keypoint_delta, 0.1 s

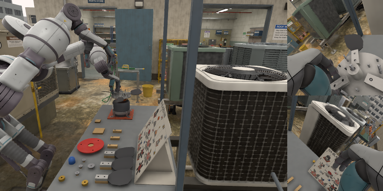R -225 143 945, 0 100 -1, 98 0 22, 85, tips 22 5 153, 34 108 155, 9 111 154. L -233 446 1459, -1 100 0, -54 0 -84, 23, tips 22 -37 153, 34 -80 155, 9 -80 155. Base. Camera 637, 1 31 95, 100 -2 0

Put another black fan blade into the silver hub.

R507545466521500493477500511t500510500i500489500m500489500 L499476502498500497504500504t500502500i500498500m500498499 B500500500
